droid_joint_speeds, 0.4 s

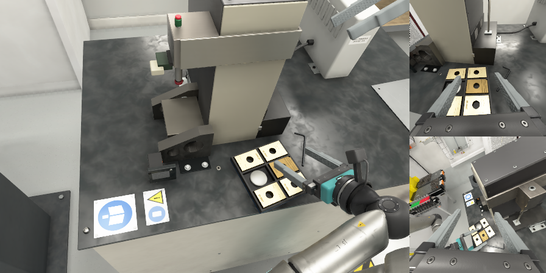R joints 74 18 -43 100 -88 82 16, 397 110 370, 3 79 -62, 87 -32 -37, 80. L joints 2 36 -63 139 -41 -95 -105, 321 127 72, 83 21 -51, 24 -97 0, 80. Torso joints 401. Camera 55 441 623, 54 -18 -82, -22 -97 7

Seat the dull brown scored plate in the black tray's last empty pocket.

[0.00, 0.00, 0.00, 0.00, 0.00, 0.00, 0.00, 0.00, 0.04, -0.36, 0.01, 0.07, -0.29, -0.35, -0.31, 0.00, -0.001]
